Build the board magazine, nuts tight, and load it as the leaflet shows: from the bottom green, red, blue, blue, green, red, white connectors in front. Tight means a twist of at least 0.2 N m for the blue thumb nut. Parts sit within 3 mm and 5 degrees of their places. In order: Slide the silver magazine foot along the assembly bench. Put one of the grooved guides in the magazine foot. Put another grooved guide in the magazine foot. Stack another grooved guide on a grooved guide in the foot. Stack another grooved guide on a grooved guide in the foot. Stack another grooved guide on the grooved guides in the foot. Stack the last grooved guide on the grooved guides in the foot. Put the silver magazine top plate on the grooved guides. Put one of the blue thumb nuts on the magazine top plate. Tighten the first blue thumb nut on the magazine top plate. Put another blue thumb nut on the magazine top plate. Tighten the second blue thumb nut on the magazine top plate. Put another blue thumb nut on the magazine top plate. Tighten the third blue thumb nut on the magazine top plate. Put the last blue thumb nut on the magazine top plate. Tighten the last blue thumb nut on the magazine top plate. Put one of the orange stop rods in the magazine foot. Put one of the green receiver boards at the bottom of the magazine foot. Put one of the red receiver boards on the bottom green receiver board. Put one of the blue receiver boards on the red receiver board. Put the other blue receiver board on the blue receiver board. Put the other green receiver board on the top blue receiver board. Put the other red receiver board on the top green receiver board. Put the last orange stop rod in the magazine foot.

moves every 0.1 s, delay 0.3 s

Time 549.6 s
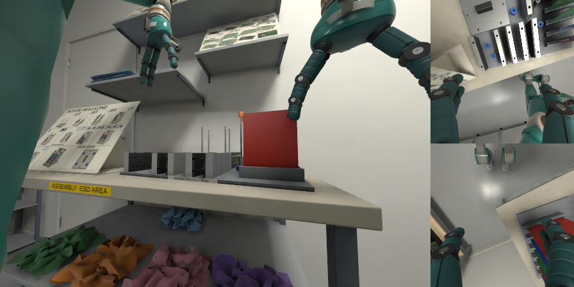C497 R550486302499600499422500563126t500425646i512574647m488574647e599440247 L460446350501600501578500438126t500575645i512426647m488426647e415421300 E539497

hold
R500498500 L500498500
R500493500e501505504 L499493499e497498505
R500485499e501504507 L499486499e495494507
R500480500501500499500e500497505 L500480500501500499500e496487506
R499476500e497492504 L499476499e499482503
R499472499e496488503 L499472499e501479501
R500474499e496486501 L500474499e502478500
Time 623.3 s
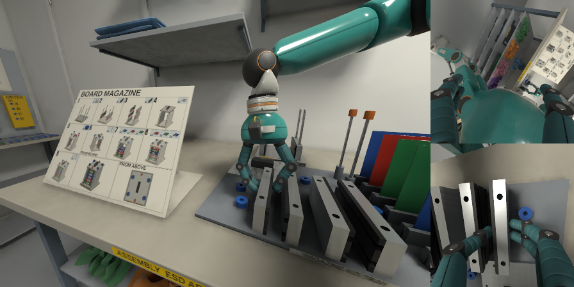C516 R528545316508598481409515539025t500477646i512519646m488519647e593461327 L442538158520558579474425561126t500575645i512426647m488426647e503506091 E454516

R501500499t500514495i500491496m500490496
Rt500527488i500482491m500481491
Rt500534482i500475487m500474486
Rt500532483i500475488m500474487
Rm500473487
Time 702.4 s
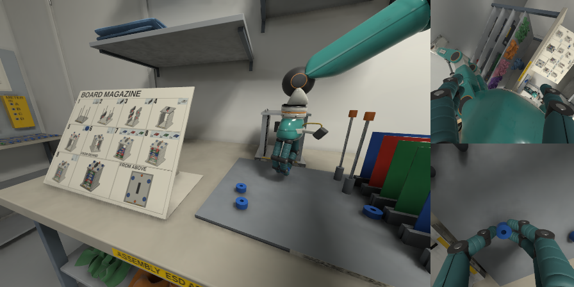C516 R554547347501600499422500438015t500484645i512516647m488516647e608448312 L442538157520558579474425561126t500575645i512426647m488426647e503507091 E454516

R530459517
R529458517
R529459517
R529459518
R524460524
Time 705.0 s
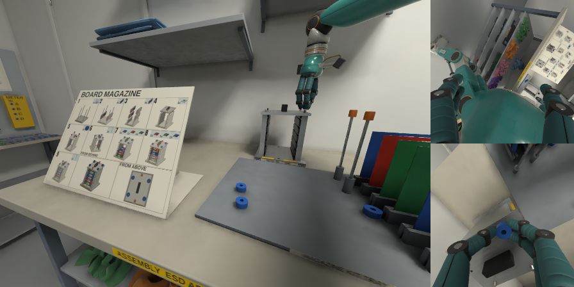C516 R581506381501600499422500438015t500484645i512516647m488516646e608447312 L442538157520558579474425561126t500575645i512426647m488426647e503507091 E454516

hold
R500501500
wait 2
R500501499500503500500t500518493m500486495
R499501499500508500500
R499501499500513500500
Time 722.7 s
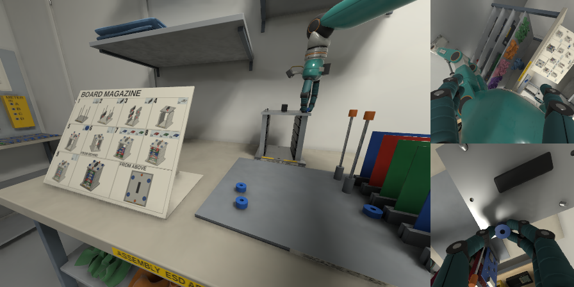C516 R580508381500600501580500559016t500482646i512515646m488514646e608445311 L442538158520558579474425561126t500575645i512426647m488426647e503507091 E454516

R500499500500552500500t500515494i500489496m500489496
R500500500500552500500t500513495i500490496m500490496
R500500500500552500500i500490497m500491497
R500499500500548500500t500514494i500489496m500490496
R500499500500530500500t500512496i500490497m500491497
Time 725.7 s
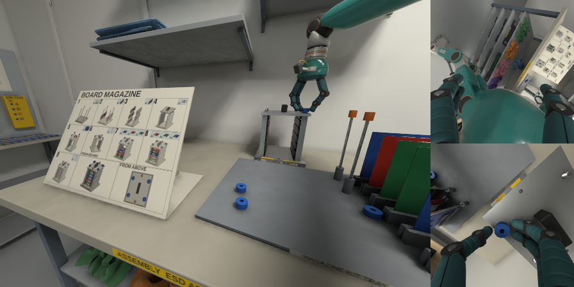C516 R580508381500600499428500570031t500475645i512524647m488523647e608446311 L442538157520558579474425561126t500575645i512426647m488426647e503507091 E454516

R500500500500448500500
R500500500500448500500
R501500500501448499500
R500500500501449499500
R500500500500448500500
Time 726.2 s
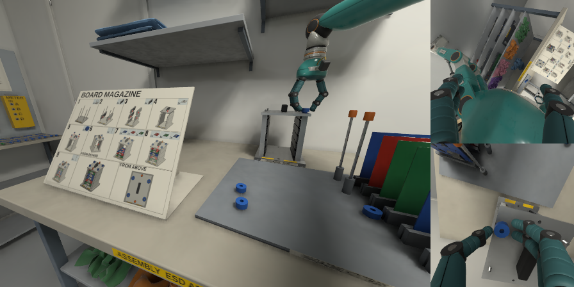C516 R580508381500600499401500487031t500475645i512524647m488523647e608447312 L442538157520558579474425561126t500575645i512426647m488426647e503507091 E454516

R500500500500448500500
R500500500500448500500
R500501500501448500500
R500501500501449500500
R500501500500452499500
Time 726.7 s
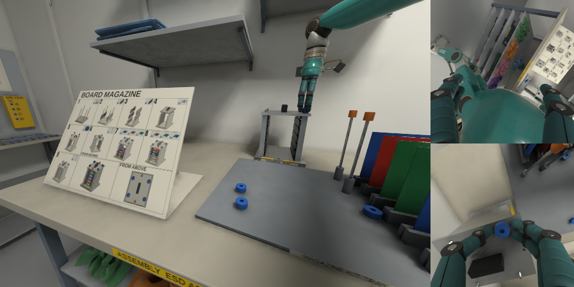C516 R580508381501600499456500410031t500475645i512524647m488523647e608447312 L442538157520558579474425561126t500575645i512426647m488426647e503507091 E454516

R500501500500470499500
R500501500500490500500
R500500500
hold
Rt500504500i500495500m500495500
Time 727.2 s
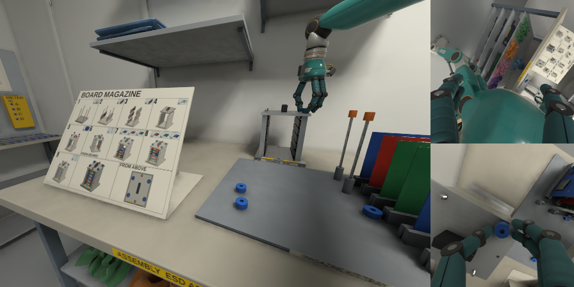C516 R580508381501600500520500402031t500475645i512524647m488523647e608447311 L442538157520558579474425561126t500575645i512426647m488426647e503507091 E454516

R500500500500501500500t500505500m500494500
R500500500500502500500i500495500
R500500500500504500500t500505500i500494500m500494500
R500500500500507500500t500505500i500494500m500494500
R500500500500512500500t500499500i500494500m500494500
R500500500500518500500t500501499i500499499m500498499
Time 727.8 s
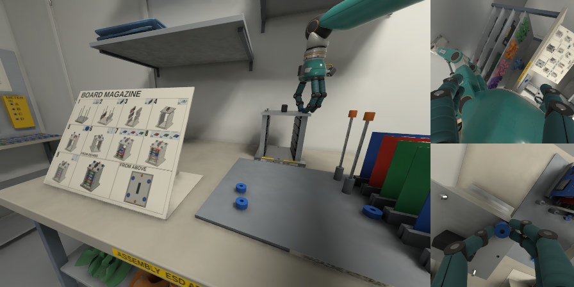C516 R580508381501600500517500401021t500480645i512518647m488518647e608447312 L442538157520558579474425561126t500575645i512426647m488426647e503507091 E454516

R500500500500532500500t500508497i500495497m500494497
R500500500500545500500t500516494i500491496m500490495
R500500500500550501500t500519492i500488495m500487494
R500499500500551501500t500518493m500488495
R500499500499552500500t500517493
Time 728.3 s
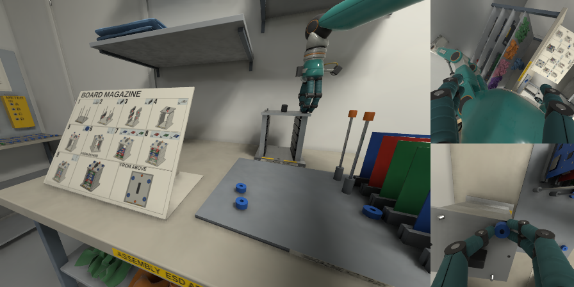C516 R580508381501600500467500406017t500481645i512515646m488515646e608447312 L442538157520558579474425561126t500575645i512426647m488426647e503507091 E454516

R500499500499551500500
R499499500500551501500e502503500
R499499500500552501500
R499499500500552500500
R499499500500552500500
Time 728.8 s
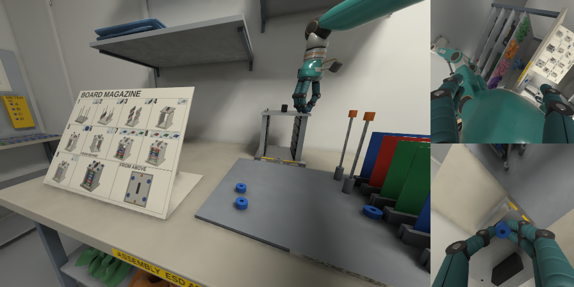C516 R580508381500600499403500474015t500482645i512515646m488515646e608447312 L442538157520558579474425561126t500575645i512426647m488426647e503507091 E454516

R499499500500552500500
R499499500500552501500
R500499500500552501500
R499499500500552500500
R499499500500552500500
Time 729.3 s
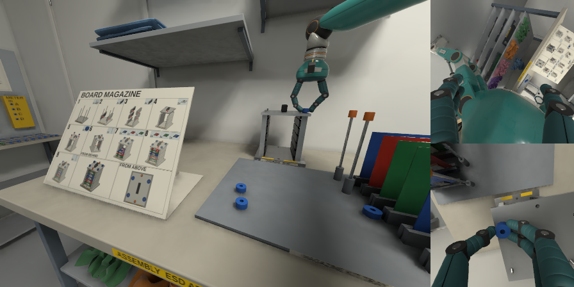C516 R580508381499600499425500566015t500482645i512515646m488515646e608447312 L442538157520558579474425561126t500575645i512426647m488426647e503507091 E454516

R500499500500552501500
R500499501500552501500
R500499501500552500500
R500499501500552500500
R500499500500552500500
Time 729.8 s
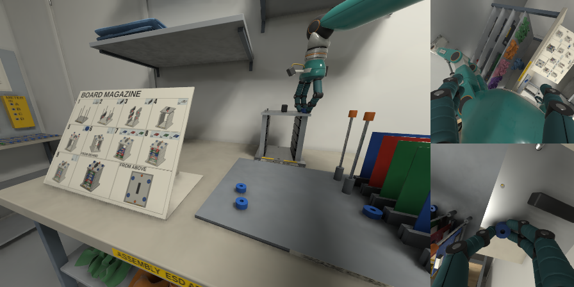C516 R580509381499600500514500599015t500482645i512515646m488515646e608446311 L442538157520558579474425561126t500575645i512426647m488426647e503507091 E454516

R500499500500551501500
R500499500500552501500
R500499500500552500500
R500499500500552500500
R500499500500552500500
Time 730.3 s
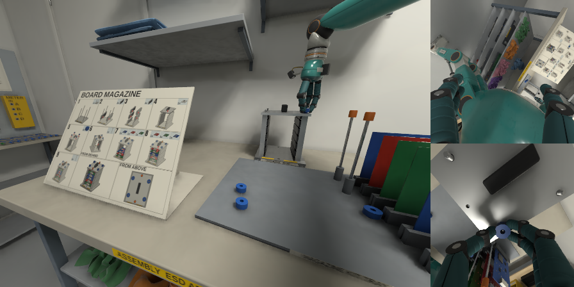C516 R580509381499600501590500543015t500482645i512515646m488515646e608445311 L442538157520558579474425561126t500575645i512426647m488426647e503507091 E454516

R500499500499550501500
R500500500500489500500
hold
hold
hold
